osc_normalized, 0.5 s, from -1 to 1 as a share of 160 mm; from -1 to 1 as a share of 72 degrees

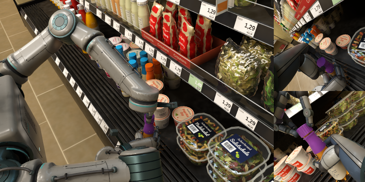R 505 33 369, 63 73 -26, 76 -65 0, 17, tips 19 23 120, 22 62 123, 4 49 122, -12 55 119, -29 63 108. L 487 13 472, -7 7 -100, -38 -92 -4, 27, tips 16 -27 121, 23 -71 123, 5 -68 122, -8 -28 65, -17 -31 57. Camera 270 -617 1151, 22 74 -64, 91 -40 -14

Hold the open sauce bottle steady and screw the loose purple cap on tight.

[0.000, 0.000, 0.000, 0.000, 0.000, 0.000, 0.96, 0.000, 0.000, 0.000, 0.000, 0.000, 0.000, 0.000, 0.000, 0.000, 0.000, 0.000, 0.000, -0.001, -0.007, 0.001, -0.002, -0.008, -0.004, -0.042, 0.038, -0.581, 0.73, 0.000, 0.000, 0.000, 0.000, 0.000, 0.000, 0.000, 0.000, 0.000, 0.000, 0.000, 0.000, 0.000, 0.000, 0.000]
